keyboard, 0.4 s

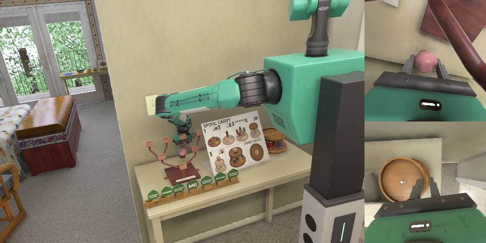R 582 710 1528, -17 93 33, 89 0 45, 22. L -72 793 1428, -13 99 -6, -87 -14 -48, 55. Base. Camera 849, -3 38 92, 100 9 0

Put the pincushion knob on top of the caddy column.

R> d24 r10 s24 i7 q13 j8 L> d2 r64 s1 x10
